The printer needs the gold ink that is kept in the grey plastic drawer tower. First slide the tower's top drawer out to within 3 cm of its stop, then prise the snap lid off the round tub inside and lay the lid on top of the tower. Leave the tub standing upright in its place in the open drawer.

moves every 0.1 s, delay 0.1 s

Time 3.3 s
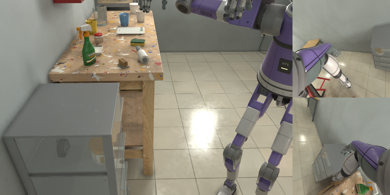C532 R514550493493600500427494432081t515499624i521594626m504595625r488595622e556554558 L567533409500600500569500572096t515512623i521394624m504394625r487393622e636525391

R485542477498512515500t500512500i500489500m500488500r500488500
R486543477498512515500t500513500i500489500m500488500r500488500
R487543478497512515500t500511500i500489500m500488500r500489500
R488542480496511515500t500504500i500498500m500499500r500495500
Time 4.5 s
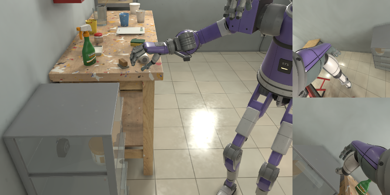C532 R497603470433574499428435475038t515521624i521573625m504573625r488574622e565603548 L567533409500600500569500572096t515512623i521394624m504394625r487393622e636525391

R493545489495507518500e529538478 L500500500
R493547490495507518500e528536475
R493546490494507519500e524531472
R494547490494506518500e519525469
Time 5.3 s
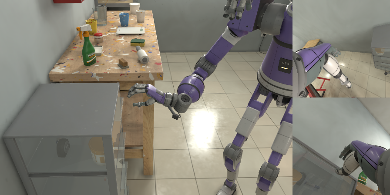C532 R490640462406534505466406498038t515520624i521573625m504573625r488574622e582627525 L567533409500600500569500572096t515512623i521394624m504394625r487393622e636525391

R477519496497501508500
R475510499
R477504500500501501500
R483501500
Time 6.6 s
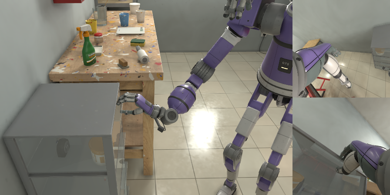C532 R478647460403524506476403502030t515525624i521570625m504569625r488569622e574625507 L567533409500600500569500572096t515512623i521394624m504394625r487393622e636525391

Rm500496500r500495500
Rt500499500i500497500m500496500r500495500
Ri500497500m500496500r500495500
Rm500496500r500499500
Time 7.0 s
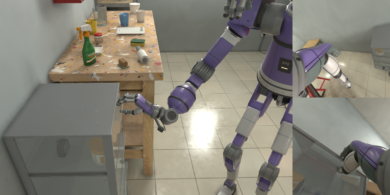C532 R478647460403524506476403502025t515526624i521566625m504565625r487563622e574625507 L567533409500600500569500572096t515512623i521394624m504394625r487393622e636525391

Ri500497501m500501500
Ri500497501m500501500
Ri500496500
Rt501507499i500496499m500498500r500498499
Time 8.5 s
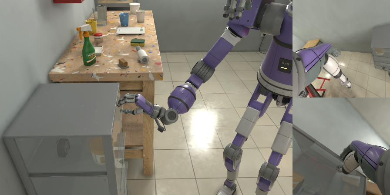C532 R478647460403523506477403502019t515528624i521562625m504562625r488562621e574626507 L567533409500600500569500572096t515512623i521394624m504394625r487393622e636525391

R533501500
R544501500
R550501501
R554501501
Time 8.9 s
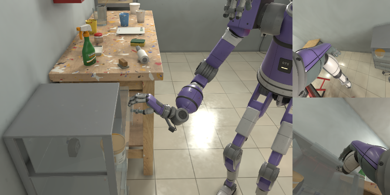C532 R492647461403523506477403502019t515529624i521562625m504563625r488562622e581629514 L567533409500600500569500572096t515512623i521394624m504394625r487393622e636525391

R555501501
R557501501
R557501501
R556501501
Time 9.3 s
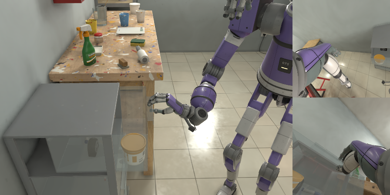C532 R514647461403523506477403502019t515529624i521562625m504563625r488562622e592632522 L567533409500600500569500572096t515512623i521394624m504394625r487393622e636525391

R556501501
R556501501
R553501501
R548501500
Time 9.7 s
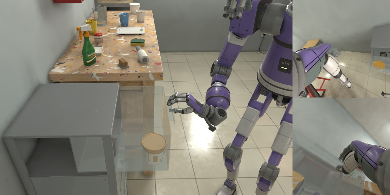C532 R536647462403523506477403502019t515529624i521562625m504563625r488562622e604634527 L567533409500600500569500572096t515512623i521394624m504394625r487393622e636525391

R540501500
R527501500
R517501500
R509501500
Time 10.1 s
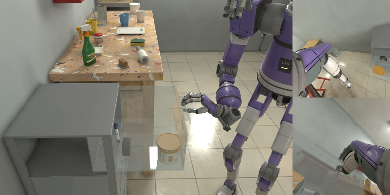C532 R549647462403523506477403502019t515529624i521562625m504563625r488562622e612634529 L567533409500600500569500572096t515512623i521394624m504394625r487393622e636525391

hold
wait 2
Rt502530489i500488496m500492497
Rt500511499i501507500m500503499r500500499
Rt500478503i501539497m499529500r499519501
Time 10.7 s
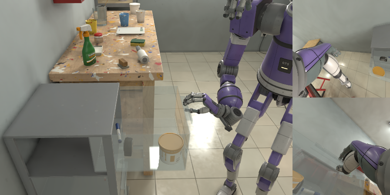C532 R551647462403523506477403502020t515529624i521563625m504563625r488562622e613634529 L567533409500600500569500572096t515512623i521394624m504394625r487393622e636525391

Rt500447492i501555489m500549493r499538497
Rt501441484i499550484m500554486r500554489
R500500500t498460483i499527487r501545484
Rt498482487i499513492r501527487
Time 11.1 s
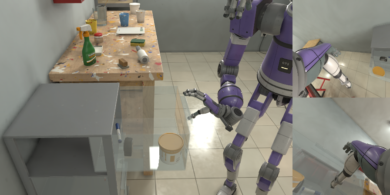C532 R551647462403524506476403502096t516475616i521620613m504618616r487611616e613634529 L567533409500600500569500572096t515512623i521394624m504394625r487393622e636525391

Rt500493493i500507495m500508494r500512492
Rt501496496r500506496
Rr500503498 Lt500501500i500498500
Lt500507497i500492496m500495498r500498499
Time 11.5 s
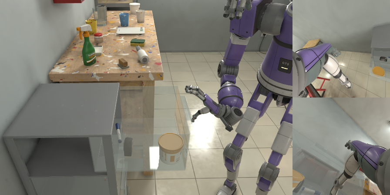C532 R551647462403524506476403502096t515464607i521630607m504629608r488630605e613634529 L567533409500600500569500572096t515512623i521394624m504394625r487393622e636525391

Rm500501500 Lt498514492i500483490m500489493r500491495
Lt500519488i500479485m500481487r500488492
Lt500517488i500483487m500482486r500481486
Lt501510491i500491491
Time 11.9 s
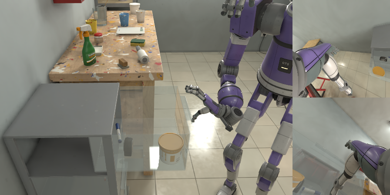C532 R551647462403524506476403502096t515464606i521630607m504631608r488631604e613634529 L567533409500600500569500572096t515529614i521377614m504378615r487383615e636525391

Li500496495m500494495r500490492
Lt500502497
hold
R503500500t500505505i500494505m500494505r500494505 L498501500500500501500t500493506i500507506m500506505r500506506
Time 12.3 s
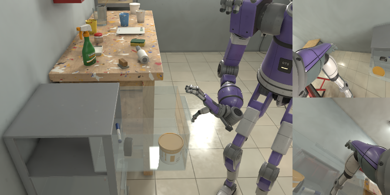C532 R551647462403524506476403502096t515464606i521630607m504631608r488631604e613634529 L567533409500600500569500572096t515536606i521371607m504370608r487370605e636525391

R508500500t500511509i500489509m500489509r500488509 L493502500502501502500t500488510i500512510m500512510r500512510
R513500499500499499500t500511509i500488510m500488510r500488509 L485505499504503506500i500512509m500512509r500513510e503503495
R518499498501499498500t500506505i500499500m500499500r500495504 L476509498507504510500t500492506i500505504m500508506r500507504e507501492
R516496495502497495500t500508504i500495502m500498500r500497502 L469512497509505513500t500495503i500505503m500505503r500505503e509504489
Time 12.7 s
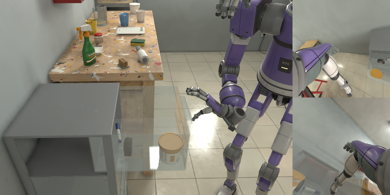C532 R555647462403525505475403502096t515474615i521619616m504620617r488619614e615634529 L563534409494600504571502571096t515525616i521383617m504381618r487382615e636526390

R509494492503496492500t500497498i500498502m500497502r500499501 L465513497511506515500i500502501m500501501e505510489
R500493489503495489500t500498498i500498502m500496503 L462514497511506516500i500506503m500503501e501518489
R496493488503494488500t500499499i500499501m500498502 L461516497511505517500t500505496i500501501m500502501
R493491487503493487500t500504502i500496502 L460516497511505517500t500501499m500501501
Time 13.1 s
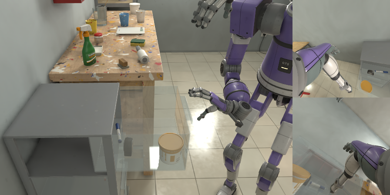C532 R558645458407536501464407496096t515474615i521618617m504618618r488618615e617634532 L548539409476595519575506565096t515521618i521387619m504385620r487385617e638529386

R492491487504492487500t501513506i500490504m500495502 L460517498512505518500t500492503i500502501m500501501
R493491487504493487500t500501501i501500500m500499500 L461517499511504518500t501478507i500510503m500505501
R493491487504493488500t500497499i500504498m500501500 L463518499511503518500t500500501i500499500m500500501
R493491487503493488500 L464519499511502518500t500499500i500501500m500501500
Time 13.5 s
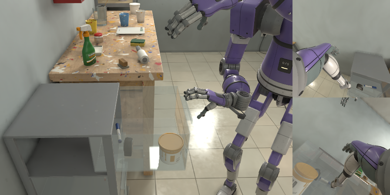C532 R555642453416553495448416487096t515481619i521613619m504615619r488618615e616633534 L531545409456583535577515562096t515510622i521392622m504388621r487385617e635542384

R492491488503492488500 L464521499511501518500t500510496i500495498m500497499
R492491488504492488500 L465522501511500518500t500505498i500497499
R492490488504492488500 L468522502511498518500
R493491488503492488500 L472522502511496517500
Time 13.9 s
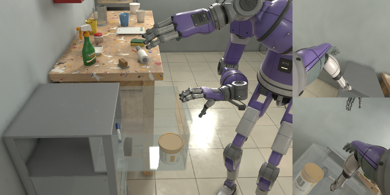C532 R552639447427567490436427476096t515477617i521617617m504617619r488618615e614633534 L516553409439564547573524564096t515519619i521387620m504386620r487385617e631557385

R493491488503492487500 L476525503511495517500
R492491488503492488500e480501491 L481526503511494516500
R492492488503492488500e477500490 L487529504511493515500e497548519
R491492489503492488500 L496530504512491514500e502550519
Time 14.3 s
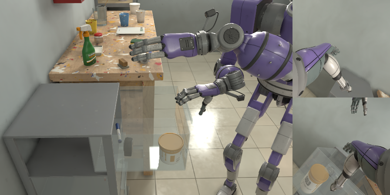C532 R550636442441580486428440465096t515477617i521617617m504617619r488618615e608634530 L506562410423540550562529573096t515520619i521386620m504385620r487385617e628573390

R491492490503492488500 L506533504512490513500e509552517
R491492490504491488500 L518535502512491511500e518552513
R491492491503491488500 L528537500511493509500e527552510
R490493492503491488500 L537538498511495506500e535552510
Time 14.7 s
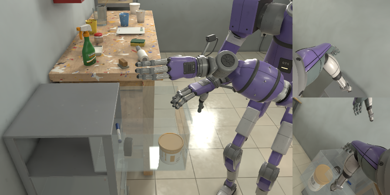C532 R547633438458589484424455453096t515477617i521617617m504617619r488618615e598633526 L510575411412519544548525584096t515520619i521386620m504385620r487385617e632594396

R489494492503490488500 L542539499510497504500e540549509
R488494493503490489500 L544538500508498502500e543542507
R487495493502490489500 L544540501507500500500
R487496493502490489500 L544539503507502499500
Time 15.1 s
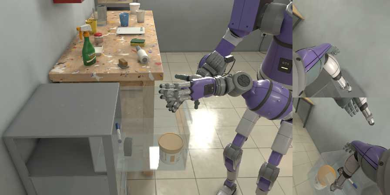C532 R543631435475595483425470441096t515477617i521617617m504617619r488618615e586630522 L527590411410509542543516589096t515520619i521386620m504385620r487385617e647613399

R486497493502490489500 L544540505506503498500
R485498494501490489500 L542539507505504497500
R485500495501489489500 L542540508504504496500
R485501495501489490500 L539538509504504496500
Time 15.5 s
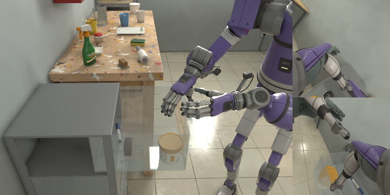C532 R537630432492598484431483430096t515477617i521617617m504617619r488618615e577626519 L545606414412508546547507588096t515520619i521386620m504385620r487385617e667624402

R486502495501490491500 L536536510504504496500
R488502496500492493500 L529529509503504497500
R492501498500495495500 L520520506502503498500
R495501499500497497500 L512512503501502499500
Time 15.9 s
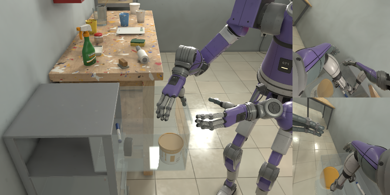C532 R533631430506599485439492421096t515477617i521617617m504617619r488618615e570621517 L558619418415510551551501586096t515520619i521386620m504385620r487385617e683629405

hold
hold
hold
R500508501t500502501i500501500r500497502
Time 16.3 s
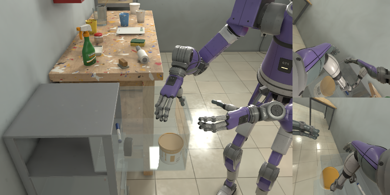C532 R532631430508599485440493420096t515477617i521617617m504617619r488618615e569621517 L560621418415510552552500585096t515520619i521386620m504385620r487385617e687629405

R498518501t500506503i500498501m500498501
R497531502500499500500t500501500i500498501r500498501
R496541502t500503501i500497501
R497546502t500510503i500494502m500497500
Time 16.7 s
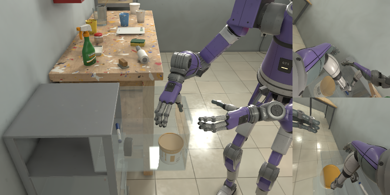C532 R531640430509599485441493419096t515480618i521615618m504615620r488615616e571622519 L560621418415511552552500585096t515520619i521386620m504385620r487385617e687629405

R499545501t501518506i500490504m500495501
R500543500t500497499i500504499m500501500
R500541500t500497499i500503499m500500501
R500536500t500488496i500505499m500502500
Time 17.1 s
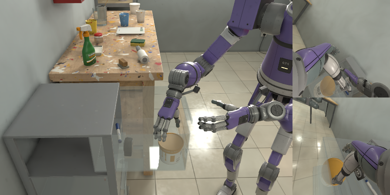C532 R531658431509599485441493419096t515488621i521612620m504614620r488615616e577626521 L560621418415511552552500585096t515520619i521386620m504385620r487385617e687629405

R501529500m500501500
R502523499
R501519499
R501514499
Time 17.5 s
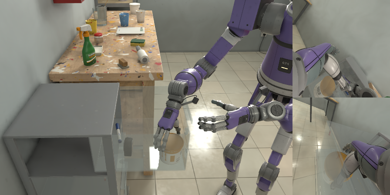C532 R531670430509599485441493419096t515480619i521615620m504615620r488615616e580628520 L560621418415511552552500585096t515520619i521386620m504385620r487385617e687629405

R501509499
R500504500
hold
hold
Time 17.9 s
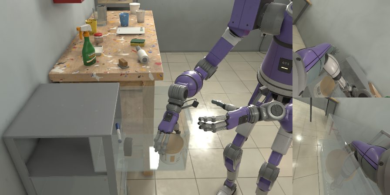C532 R531673430508599485441493419096t515479618i521615620m504615620r488615616e581628520 L560621418415511552552500585096t515520619i521386620m504385620r487385617e687629405

R503501500t500501500i500492504m500495503r500496503
R505501499
R505501499i500492504m500495503r500496503
Rt500499500i500498501m500495503r500495503
Rm500495502r500494502
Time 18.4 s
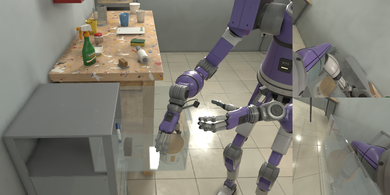C532 R532673430508599485441492420096t515480618i521610622m504610623r488611619e582628520 L560621418415511552552500585096t515520619i521386620m504385620r487385617e687629405

R502502501m500495501r500494501
Rm500495500r500495500
Rm500495500r500494500
Rm500495500r500494500
Rm500495500r500494500
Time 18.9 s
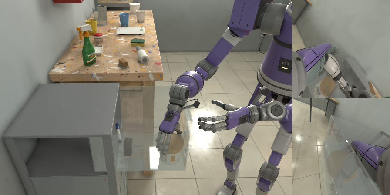C532 R532673430508598484441492420096t515478618i520611622m504602625r488602621e582629520 L560621418415511552552500585096t515520619i521386620m504385620r487385617e687629405

Rt500516505i500486505r500499500
Rt501533507i500477507m500492501
Rt501546505i500469507m500487501r500500501
R501503501500499500500t501541503i499469506m500484500r500493501
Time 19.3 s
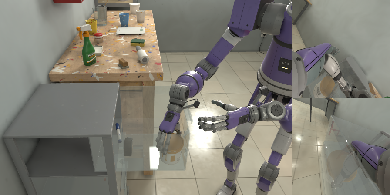C532 R532673430508598485441492420096t515484620i521609623m504601625r488599621e582628520 L560621418415511552552500585096t515520619i521386620m504385620r487385617e687629405

R501504500m501483500r500489501
Rt501538503r500490501
Rm501482500
R501502499
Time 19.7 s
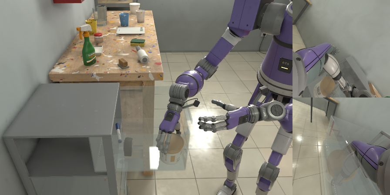C532 R532673430508598484442492419096t516487621i521608623m503602626r487598622e582628520 L560621418415511552552500585096t515520619i521386620m504385620r487385617e687629405

R501500499
R500495499t498537502m502482500r501491501
R499489500
R498478500
